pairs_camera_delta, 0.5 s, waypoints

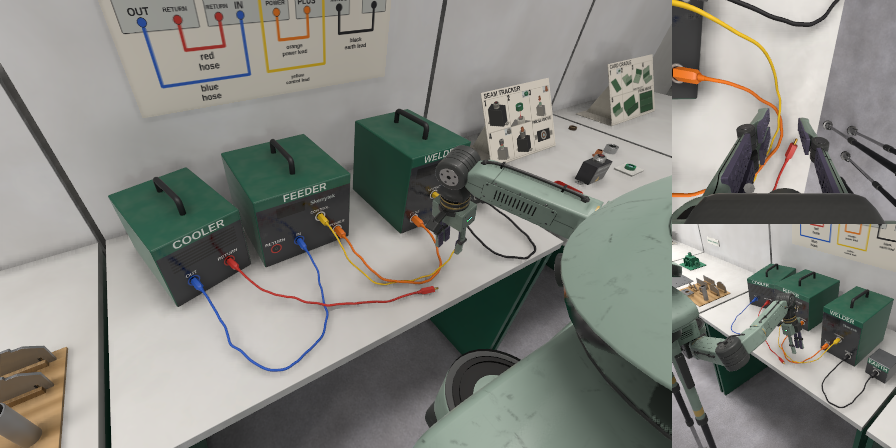R 294 48 857, 19 66 73, 62 50 -61, 36. Base. Camera 1552, 0 -77 -63

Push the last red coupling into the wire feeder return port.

position x=-59 y=+70 z=-26 rotation rx=-0.3 ry=+17.0 rz=+14.5
